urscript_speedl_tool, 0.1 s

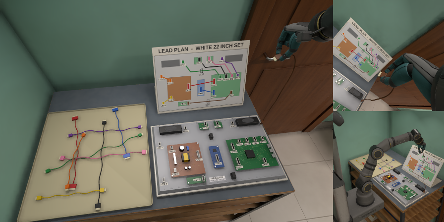R 323 351 455, -4 100 3, -10 -3 99, 6, tips 13 26 104, 13 51 105, 6 37 52. Base. Camera 1601, 0 81 59, 100 0 0

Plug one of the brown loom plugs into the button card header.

speedl(in_tool([0.000, 0.000, 0.000, 0.00, 0.00, 0.00]), a=5)
rq_move(255)
set_thumb([0.000, 0.000, 0.000])
set_index([0.000, 0.000, 0.000])
set_middle([0.000, 0.000, 0.000])
set_base([0.000, 0.000, 0.00])
